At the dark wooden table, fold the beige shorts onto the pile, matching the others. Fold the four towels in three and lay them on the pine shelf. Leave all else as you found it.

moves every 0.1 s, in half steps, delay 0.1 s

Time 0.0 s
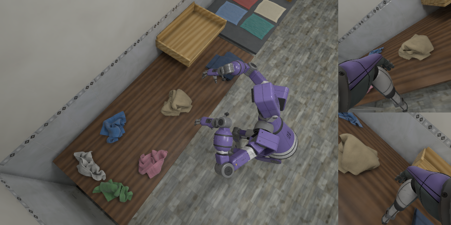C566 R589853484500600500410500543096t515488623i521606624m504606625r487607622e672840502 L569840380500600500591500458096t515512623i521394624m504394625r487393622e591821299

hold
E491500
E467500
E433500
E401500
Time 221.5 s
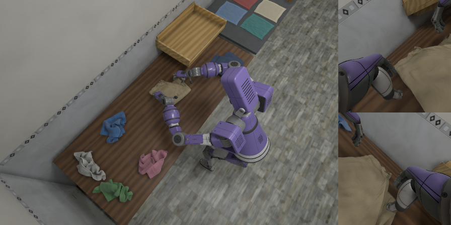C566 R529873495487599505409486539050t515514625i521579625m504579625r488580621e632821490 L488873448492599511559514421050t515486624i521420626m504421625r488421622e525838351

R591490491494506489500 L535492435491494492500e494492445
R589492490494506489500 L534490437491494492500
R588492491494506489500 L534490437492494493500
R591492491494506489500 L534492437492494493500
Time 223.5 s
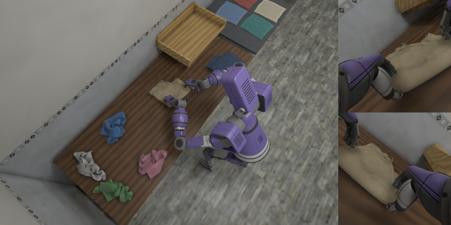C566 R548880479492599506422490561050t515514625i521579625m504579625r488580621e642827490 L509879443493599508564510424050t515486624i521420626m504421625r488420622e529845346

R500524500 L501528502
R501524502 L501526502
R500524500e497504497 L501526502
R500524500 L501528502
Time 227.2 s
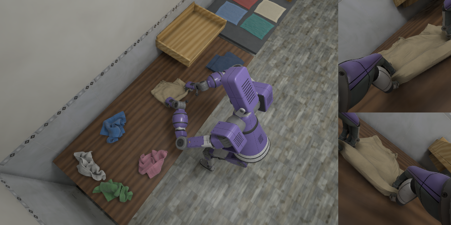C566 R548889478494600505421492561005t516539623i522559625m504559625r488554622e640830488 L509889444494600506564508424004t515459622i521438625m504441626r488444622e531848347

Rt503526488 Lr500501500
Lm500513495
R503498500500500500500 L502500499t503476489i499515495
R506482498503500503500m500491497 L505484496501500502500r500501500
R506468498505500506500r500499500 L506470495505500503500
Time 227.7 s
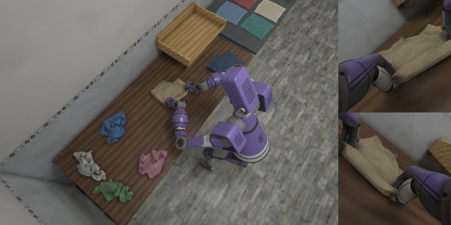C566 R548888478493600505421491561004t516540623i522560626m504558625r488553622e641830489 L510888444494600507564509424004t515459622i521439625m503442626r487445622e531848347

R505458496506500508500i498481492m500491496 L506462495507500505500t504475488i499515494m502513494r500502500
R505456496506500508500t503526488m501491496 L503462495508500507500
R506458498505500506500e508482509 L505462496508500507500
R505452496506500508500e508480509 L506456495508500507500m501514494
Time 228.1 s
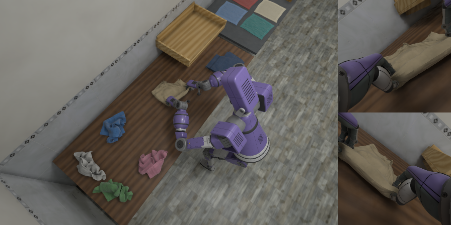C566 R549878478487599510422484561004t516540623i522560626m504558625r488553622e644827490 L511880443489599512563516424003t515459623i520439625m504442626r487447622e531847344

R505442496508498509500m500490496e510480510 L508446494508498507500
R503434497508498509500e512478508 L508440494509498508500e490486490
R503432497506498511500e512478508 L508440494510498510500e490486490
R503432497507496512500i497480492r500499500e512476508 L507440492510498510500e492488491
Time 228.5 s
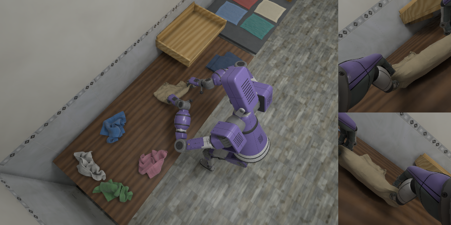C566 R550866477481597514423476559004t516540623i522560626m503558625r488552622e645824492 L512869442484597518563524426003t515459623i520439625m504442627r487447622e529845342

R503432497509496511500 L509440492511498507500e492490493
R503432497509498511500 L509440492511498507500e492490496
R504432499509498511500 L509440492510498510500e493490498
R503432497509498511500 L508438494510498510500e494488499
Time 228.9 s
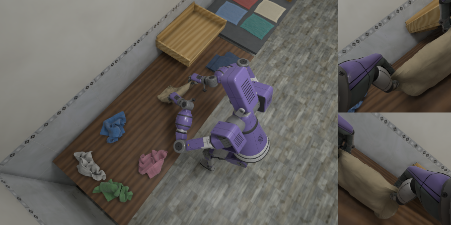C566 R550849477471593521424464555003t516541623i518560626m503557625r488552622e648817494 L514854441477593527562535430003t515459623i520439625m504442627r487447622e527842340

R503432497508498509500 L508440494510498510500e493488501
R503430497507498512500 L508438494510498510500t503475488e491486505
R503426500507496512500 L508432494510498510500
R501420502509496511500 L508426494510496510500
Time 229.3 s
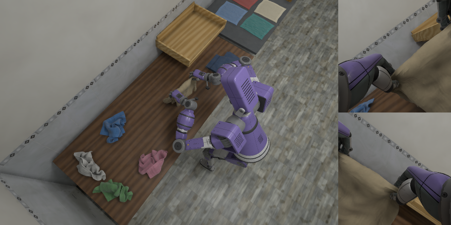C566 R551835477464590525426456551003t516541623i518561626m503557625r488552622e649813495 L515841440470590533560544434003t515459622i520439625m504442627r487447622e526840341

R502422499509498511500 L509428495510496510500
R500420500508498514500 L508426494512498511500
R500420500508496514500e504468505 L508426494512498511500e486474514
R502440499506498511500t503525488e501472502 L506444495509498508500
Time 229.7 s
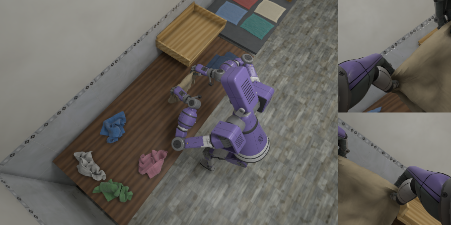C566 R550815477454584530430445546003t516541623i518561626m503557625r488552622e649806496 L517823439462583540557555440003t515459622i520439625m504442627r487447622e523835345

R500470500i502478492 L503472497
hold
hold
Rt501526487m502490495r500499500
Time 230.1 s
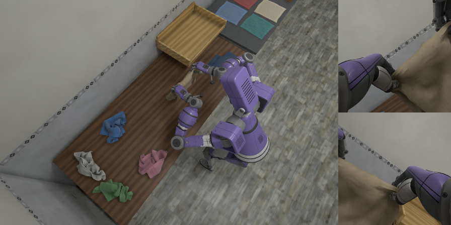C566 R550812477452582531431443545003t518540623i525559626m503558626r488552622e649804496 L517819438460582541557557441003t515459622i520439625m504442627r487447622e522833345

hold
Rm501489495
hold
hold
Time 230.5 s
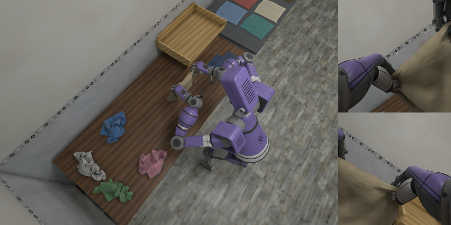C566 R550812477452582531431443545003t519540623i526559626m504557626r488551622e649804496 L517819438460582541557557441003t515459622i520439625m504442627r487447622e522833345

hold
Rt500527487
hold
hold
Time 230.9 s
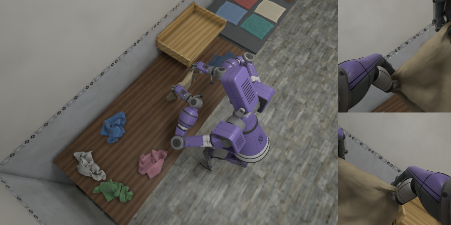C566 R550812477452582531431443545003t519540623i526559626m504557626r488551622e649804496 L517819438460582541557557441003t515459622i520439625m504442627r487447622e522833345

hold
hold
hold
hold
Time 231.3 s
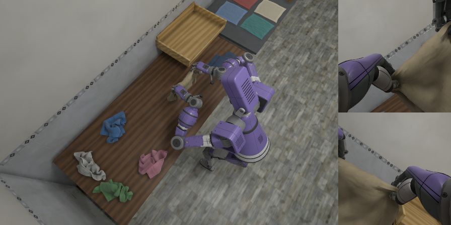C566 R550812477452582531431443545003t519540623i526559626m504557626r488551622e649804496 L517819438460582541557557441003t515459622i520439625m504442627r487447622e522833345

hold
hold
hold
hold
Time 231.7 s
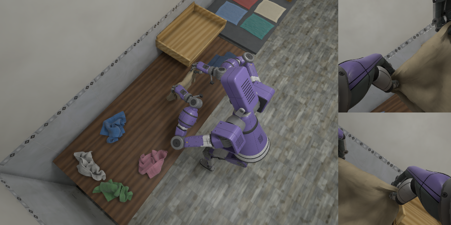C566 R550812477452582531431443545003t519540623i526559626m504557626r488551622e649804496 L517819438460582541557557441003t515459622i520439625m504442627r487447622e522833345

hold
hold
hold
hold
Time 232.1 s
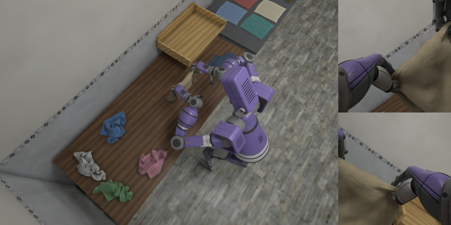C566 R550812477452582531431443545003t519540623i526559626m504557626r488551622e649804496 L517819438460582541557557441003t515459622i520439625m504442627r487447622e522833345

hold
hold
hold
hold
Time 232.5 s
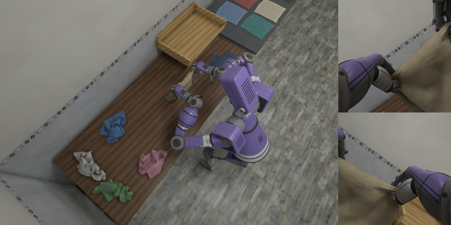C566 R550812477452582531431443545003t519540623i526559626m504557626r488551622e649804496 L517819438460582541557557441003t515459622i520439625m504442627r487447622e522833345

hold
hold
hold
hold
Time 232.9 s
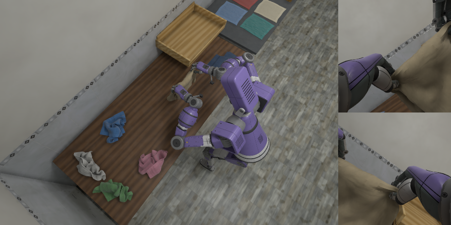C566 R550812477452582531431443545003t519540623i526559626m504557626r488551622e649804496 L517819438460582541557557441003t515459622i520439625m504442627r487447622e522833345

hold
hold
hold
hold
hold
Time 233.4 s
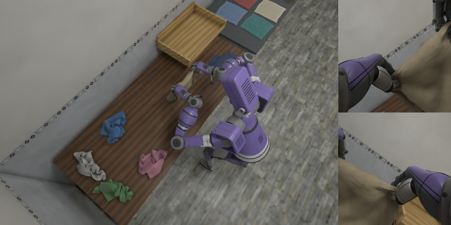C566 R550812477452582531431443545003t519540623i526559626m504557626r488551622e649804496 L517819438460582541557557441003t515459622i520439625m504442627r487447622e522833345

hold
hold
hold
B500499500
B499496500
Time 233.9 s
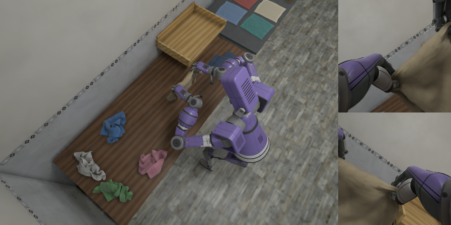C566 R550812477452582531431443545003t519540623i526559626m504557626r488551622e649804496 L517819438460582541557557441003t515459622i520439625m504442627r487447622e522833345

B498493500
B498490500
B497488500
B497486500
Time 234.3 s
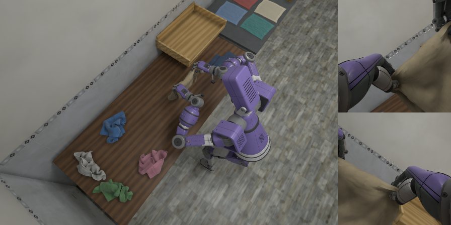C566 R553812479452582531431443545003t519540623i526559626m504557626r488551622e651804498 L520819441460582541557557441003t515459622i520439625m504442627r487447622e524833347

B496485500
B496482500
B495479501
B495477501
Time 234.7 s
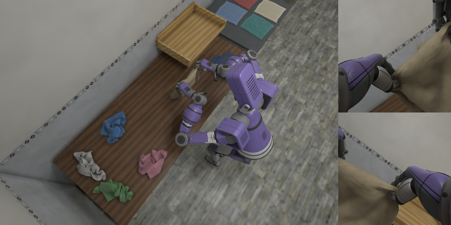C566 R560812484452582531431443545003t519540623i526559626m504557626r488551622e659804504 L526819446460582541557557441003t515459622i520439625m504442627r487447622e532833353

B494476500
B494474500
B494472500
B493470500
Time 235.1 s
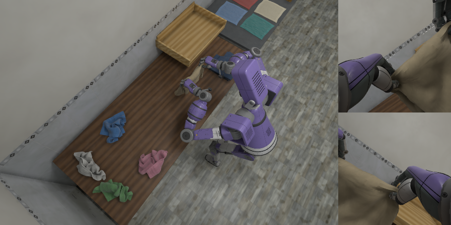C566 R568812491452582531431443545003t519540623i526559626m504557626r488551622e666804509 L534819452460582541557557441003t515459622i520439625m504442627r487447622e538833358

B492469501
B492468501
R502498499 B493467500
B492465500
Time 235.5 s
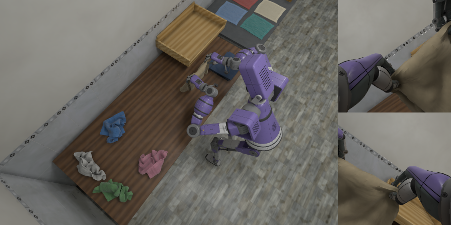C566 R581812500452582531431443545003t519540623i526559626m504557626r488551622e680804520 L547819462460582541557557441003t515459622i520439625m504442627r487447622e553833369

B492463501
B491462501
B491462500
B491462500
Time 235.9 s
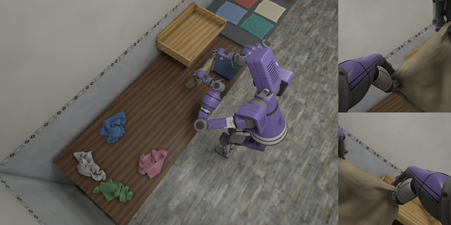C566 R592812510452582531431443545003t519540623i526559626m504557626r488551622e689804528 L559819471460582541557557441003t515459622i520439625m504442627r487447622e563833377

B491461501
B491461501
B491461500
B490460500
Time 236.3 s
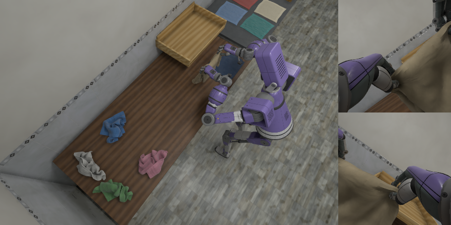C566 R606812521452582531431443545003t519540623i526559626m504557626r488551622e703804539 L573819482460582541557557441003t515459622i520439625m504442627r487447622e576833387

B490460501
B491460501
B491462500
B491463500
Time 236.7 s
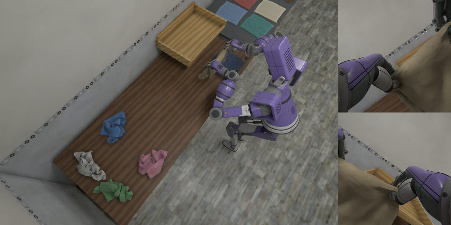C566 R620812532452582531431443545003t519540623i526559626m504557626r488551622e717804550 L587819493460582541557557441003t515459622i520439625m504442627r487447622e591833398

B491462500
B492463501
B492465501
B492465501
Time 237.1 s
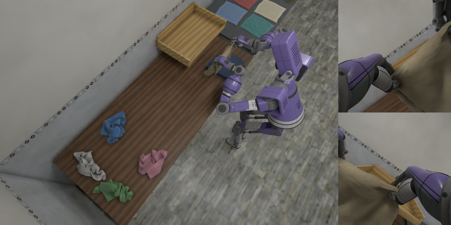C566 R635812543452582531431443544003t519540623i526559626m504557626r488551622e733804563 L602819504460582541557557441003t515459622i520439625m504442627r487447622e607833411

B492467500
B493469500
B493470500
B493471500
